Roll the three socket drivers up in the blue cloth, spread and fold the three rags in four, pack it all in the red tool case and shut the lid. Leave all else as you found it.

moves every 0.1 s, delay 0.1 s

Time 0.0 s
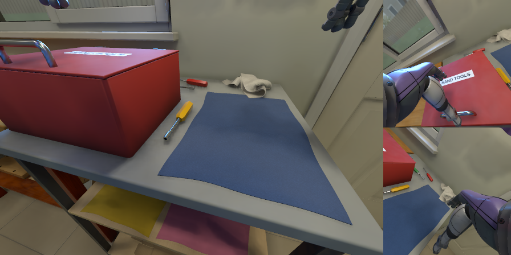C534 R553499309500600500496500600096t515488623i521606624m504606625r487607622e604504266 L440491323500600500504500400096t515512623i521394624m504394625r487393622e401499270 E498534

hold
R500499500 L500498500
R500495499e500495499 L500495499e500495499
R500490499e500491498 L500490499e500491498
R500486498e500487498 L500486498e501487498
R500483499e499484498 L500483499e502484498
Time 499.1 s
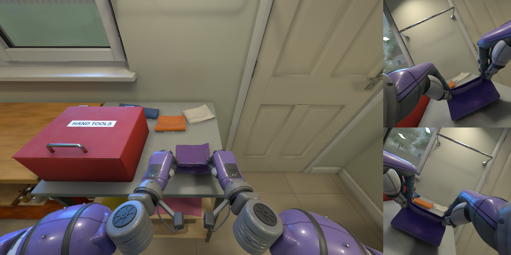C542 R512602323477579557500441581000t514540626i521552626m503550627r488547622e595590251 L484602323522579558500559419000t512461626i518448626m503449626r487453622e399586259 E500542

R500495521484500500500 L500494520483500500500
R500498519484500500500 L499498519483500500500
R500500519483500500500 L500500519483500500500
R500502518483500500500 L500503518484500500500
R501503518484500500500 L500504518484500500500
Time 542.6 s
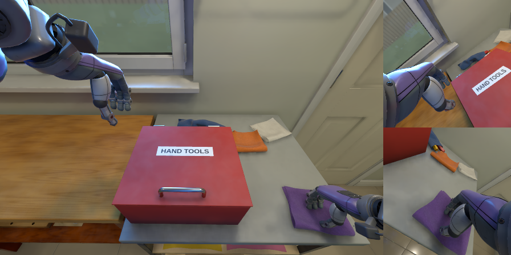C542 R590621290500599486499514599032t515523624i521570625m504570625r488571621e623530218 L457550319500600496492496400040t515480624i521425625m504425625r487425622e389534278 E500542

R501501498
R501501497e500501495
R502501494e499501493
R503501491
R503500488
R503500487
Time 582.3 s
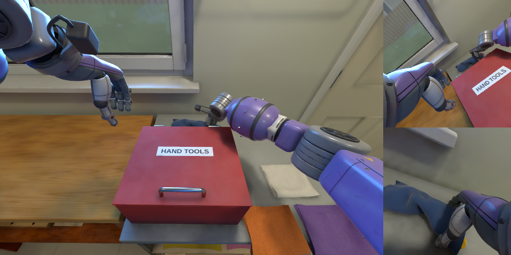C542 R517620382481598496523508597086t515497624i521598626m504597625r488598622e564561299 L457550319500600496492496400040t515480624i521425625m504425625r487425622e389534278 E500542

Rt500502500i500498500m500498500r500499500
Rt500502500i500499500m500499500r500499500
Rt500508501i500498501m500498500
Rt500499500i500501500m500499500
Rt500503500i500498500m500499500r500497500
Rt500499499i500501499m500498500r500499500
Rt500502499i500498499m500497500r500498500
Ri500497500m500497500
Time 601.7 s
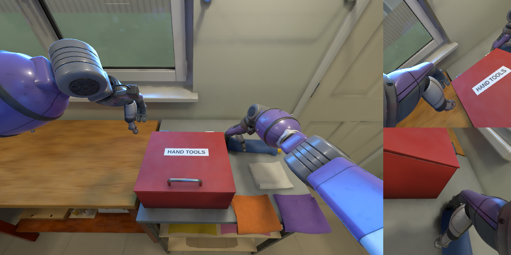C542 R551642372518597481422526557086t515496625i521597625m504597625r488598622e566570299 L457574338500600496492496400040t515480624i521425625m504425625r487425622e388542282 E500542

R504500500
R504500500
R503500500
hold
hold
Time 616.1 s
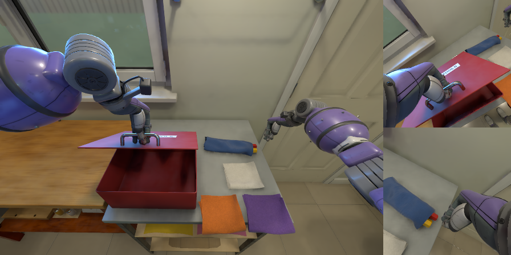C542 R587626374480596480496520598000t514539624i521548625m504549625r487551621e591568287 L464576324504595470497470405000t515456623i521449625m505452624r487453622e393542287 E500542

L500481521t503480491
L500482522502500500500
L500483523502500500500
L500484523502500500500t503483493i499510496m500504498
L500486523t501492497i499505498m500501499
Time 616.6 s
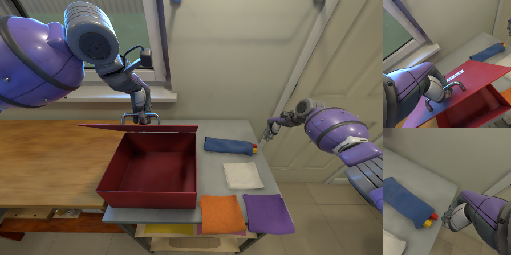C542 R587626374480596480496520598000t514539624i521548625m504549625r487551621e591568287 L464566335505596473497473404000t515456622i521449625m505452624r487453622e397538291 E500542

L500487524t500501500i499500500m499499501
L500488524t500502500i500499500
L500488524
L500490524t501496498i500503499m500501499
L501491525t502486494i499508497m501504498
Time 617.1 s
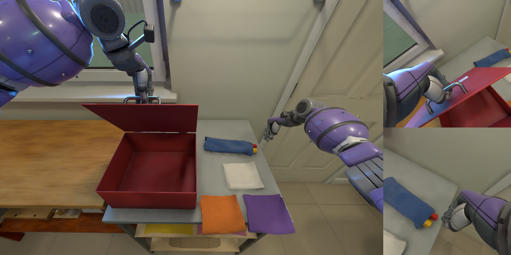C542 R587626374480596480496520598000t514539624i521549625m504549625r487551621e591568287 L464560347504596474497474404000t515459623i522447625m503451625r487453622e402535296 E500542

L500492525t503478490i499513495m501506497
L500493526t502482492i499510495m501505497e513491508
L501495526t501492497i499504498m500502499
L501495526t501494498m500501499
L500496526t502485494i498510496m500504498
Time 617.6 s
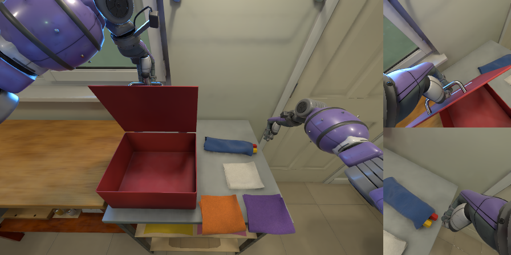C542 R587626374480596480496520598000t514539624i521549625m504549625r487551621e591568287 L465556360505596474497474404000t515456622i522448625m504452624r487453622e410531300 E500542

Ri500501500 L500497524t503481491i499513494m501506497
L500499516t503481491i499513494
Lt503482492i498513494
hold
hold
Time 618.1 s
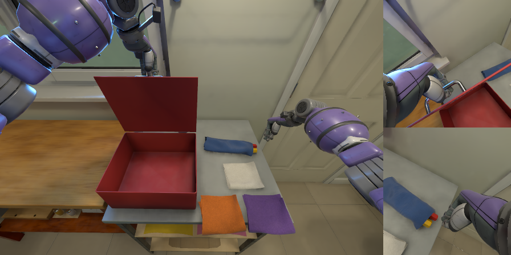C542 R587626374480596480496520598000t514539624i521548625m504549625r487551621e591568287 L465555368504596474497474404000t515454622i523449625m505452625r487453622e416529303 E500542

L500500500
L500500502t503485493i497512495m500505497
L500500511t502488495i498509496m500504498
L500500520t502491496i498508496m500503498
Ri501502500 L501501524499500500500t502493497i499508497
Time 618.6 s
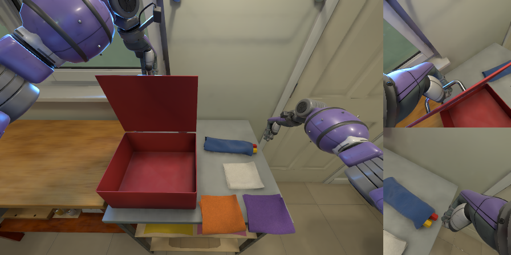C542 R587626374480596480496520598000t514539624i521548625m504549625r487551621e591568287 L465555371505596474497474404000t515454622i521447625m504452625r487453622e417529304 E500542

L501501522t502494498i499507498m500502499
L501501519499500500500t502495498r500498500
Ri500502500 L500502516t501495499i500506498
Ri500502500 L500502514499500500500t501495499r500501500
Ri500502500 L500502511
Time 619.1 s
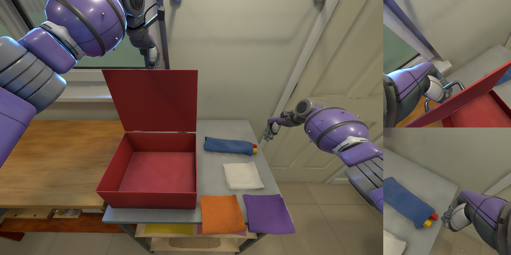C542 R587626374480596480496520598000t514539624i522548625m504549625r487551621e591568287 L465556381505596472497472404000t515455623i521447626m504451625r487451622e428526308 E500542

L501501506
L500500502i499506498
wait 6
Lt501496498
hold
hold
L499500503499500500500
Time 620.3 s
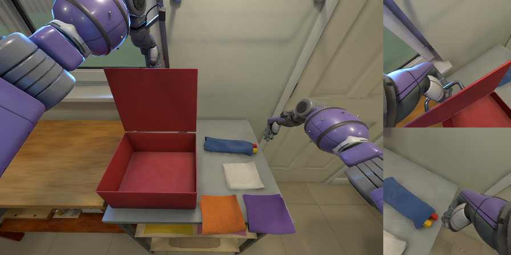C542 R587626374480596480496520598000t514539624i521548625m504549625r487551621e591568287 L465556383505596471497471404000t515455623i521447626m504451625r487453622e433525309 E500542

L499501506
L501501508498500500500
L501501508
L501501508498500501500
L500502507
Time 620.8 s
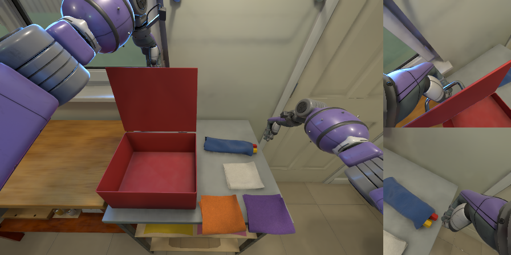C542 R587626374480596480496520598000t514539624i521548625m504549625r487551621e591568287 L465557386505595468497469405000t515456623i521447626m504452625r487453622e440523309 E500542

L500502504499500501500
L500501502499500500500r500501499e526491498
Le519493498
L500500500
hold
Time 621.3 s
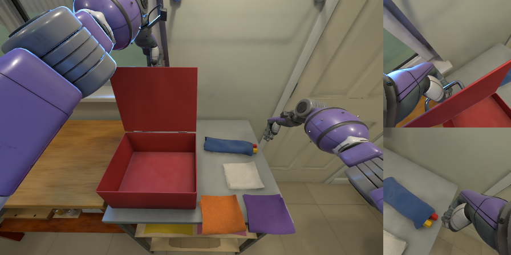C542 R587626373480596480496520598000t514539624i521548625m504549625r487551621e591568287 L465558388505594466497467406000t515455623i521447626m504452625r487454621e453519309 E500542

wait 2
Lt501496499i500505498
Lt500499500i500502500m500501500
Lt500501500i500499500m500499500r500499500
Lt500501500i499499500m500498500r500498500
Lt500502500i500498500m500498500r500497500
Lt500503500i500497500m500497500r500497500
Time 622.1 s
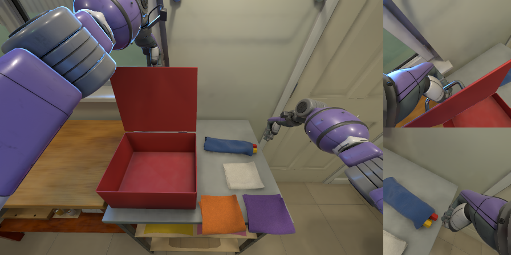C542 R587626373480596480496520598000t514539624i521548625m504549625r487551621e591568287 L465558388504594467497467406000t515456623i521445626m504450625r487452621e453519309 E500542

Lt500508500i500493500m500492500r500493500
Lt500513501i500495499m500489501r500487501
Lt500514501m500492500r500489500
Lt500512501
Lt500511501i500497500m500497500r500496500
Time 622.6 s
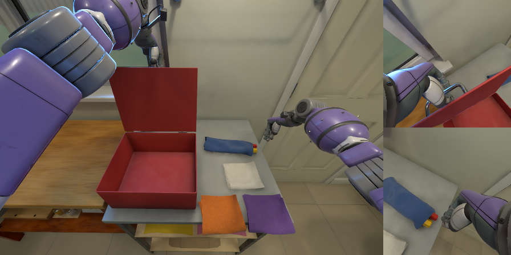C542 R587626373480596480496520598000t514539624i521548625m504549625r487551621e591568287 L465558388504594466497467406015t515469623i521439625m504440625r487440621e453519309 E500542

Rt500503499 Lt500511501i500495500m500495500r500495500
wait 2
Lt500501500
Lt500499500
Lt500497500
Lt500495500
Lt500495500
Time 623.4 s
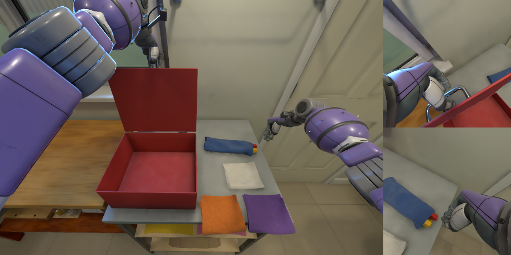C542 R587626373480596480496520598000t514539624i521548625m504549625r487551621e591568287 L465558388504594467497467406030t515479624i521434625m504435625r487434621e453519309 E500542

Rt501504499 Lt500496500
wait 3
Ri500502500
Ri500502500
L500497500e495500500
L500493500501500500500e492499500
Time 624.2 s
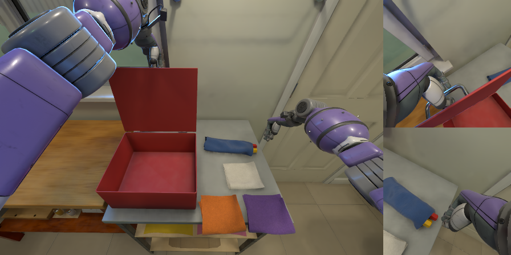C542 R587626373480596480496520598000t514539624i521548625m504549625r487551621e591568287 L465558388504594467497467406024t515474624i521434625m504435625r487434621e453519309 E500542

L500490501502500500500e500495498
L500487502503500500500e509491497
L501489502503500500500e500495499
L500491502503500500500e483501501
L499492502503500500500e478504501
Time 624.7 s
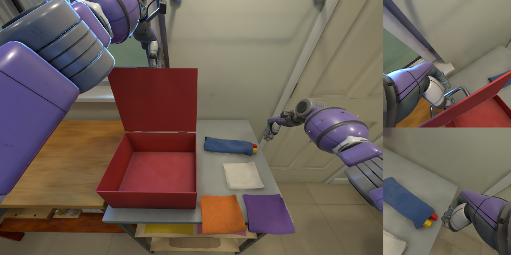C542 R587627374480596480496520598000t514539624i521548625m504549625r487551621e591568287 L465553389504595470497470405024t515474624i521434625m504435625r487434621e452516309 E500542

L499495502503500500500e482504501
L500496502504500499500e486504500
L501498503504500499500e489504499
L500498505504500500500e493502500
L500502506503500500500e496503501
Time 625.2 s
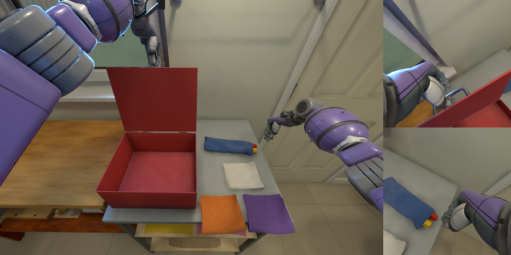C542 R587626374480596480496520598000t514539624i521548625m504549625r487551621e591568287 L465550390505597476497477403024t515474624i521434625m504435625r487434621e444518309 E500542

L500499508504500500500e498501500
L500497508505500500500e499500499
L500500508505500500500t500498500e499502500
L500500508505500500500
L500500508505500500500
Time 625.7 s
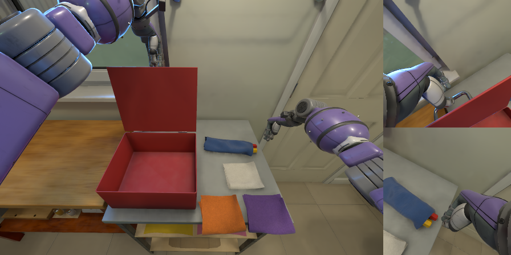C542 R587626374480596480496520598000t514539624i521548625m504549625r487551621e591568287 L465550394505599484497484401024t515473624i521434625m504435625r487434621e443519309 E500542

L500500507505500499500
L500500507505500499500
L499500507505500500500
L500500507505500500500
L500500506504500500500
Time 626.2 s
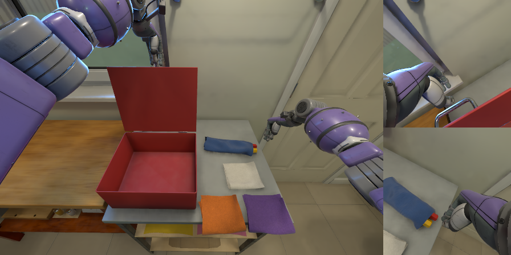C542 R587626374480596480496520598000t514539624i521548625m504549625r487551621e591568287 L465550398505600492497493400022t515472624i521434625m504435625r487434621e440521309 E500542

hold
hold
hold
L501493499t500502500i500499500m500498500r500498500
L502485499501500499500t500503500i500497500m500497500r500497500
L504478498t500505500i500496500m500496500r500496500
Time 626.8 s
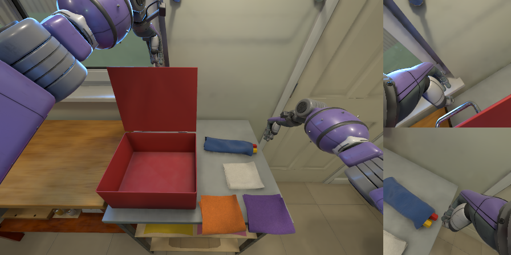C542 R587626373480596479496520598000t514539624i521548625m504549625r487551621e591568287 L465549400505600496497496400023t515472624i521434625m504434625r487434621e440521309 E500542

L505478497501501499500t500502500i500498500m500498500r500498500
L507482497t500506500i500494500m500494500r500494500
L508486497501501499500t500502500i500498500m500498500r500498500
L512492495501501499500t500507500i500493500m500493500r500493500
L517495493501501499500t500502500i500498500m500498500r500498500
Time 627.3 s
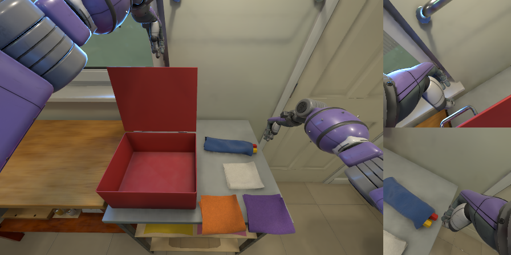C542 R587626374480596480496520598000t514539624i521548625m504549625r487551621e591568287 L468539399507600498495498400035t515478624i521428625m504428625r487427621e442516308 E500542

L524497490t500507500i500493500m500493500r500493500
L530498488500501498500t500502500i500499500m500499500r500499500
L534499487500501498500t500507500i500494500m500494500r500494500
L533499487t500502500i500498500m500499500r500499500
L530499489501500499500t500507500i500493500m500493500r500493500
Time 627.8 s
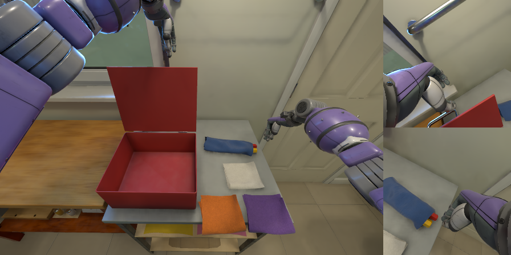C542 R587626374480596480496520598000t514539624i521548625m504549625r487551621e591568287 L481537394509600499494499400047t515484624i521423625m504422625r487422621e441517309 E500542

L522500491t500510500i500489500m500490500r500489500e503498500
L513500495500501499500t500515500i500485500m500485500r500485500
Lt500517500i500483500m500483500r501487500
Rt500503499 L500501500t500517499i499487500m501483500r500484500
hold
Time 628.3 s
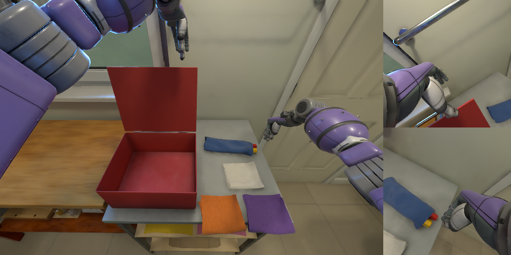C542 R587626374480596480496520598000t514539624i521549625m504549625r487551621e591568287 L490537390510599500493500400081t515501625i522404626m503405626r487405622e443517309 E500542

L500500500i500495499r500492500
Lm500498500
hold
R498500500 B500499500
R496500500 B500496500
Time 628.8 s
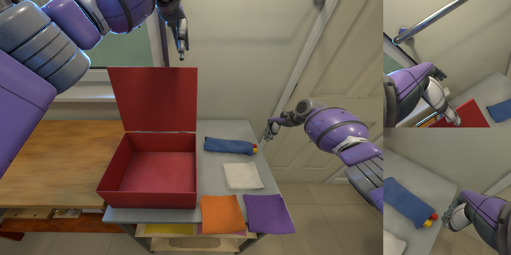C542 R587626374480596480496520598000t514539624i521548625m504549625r487551621e591568287 L490537390511599499493500400096t515512623i521394624m504394626r488393622e443517309 E500542

R494500499 B500493501
R492500499 B500490501
R490501499 B501488501
R487501499 B501486501
R486500499t501504499 B501486501
